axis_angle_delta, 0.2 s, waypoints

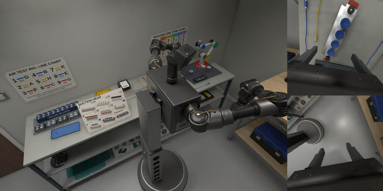R 514 -182 258, 0 0 -100, 94 -33 0, 70. L 461 577 184, 0 0 -100, -8 100 0, 109. Base. Camera -364 -653 1248, 24 68 -69, 92 -39 -7

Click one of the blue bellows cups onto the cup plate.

right position: 0.0 0.0 0.0
left position: 0.0 0.0 1.0; rotation: -0.14 0.99 0.06 0.2; gripper: 11.0
base: 0.0 0.0 0.0
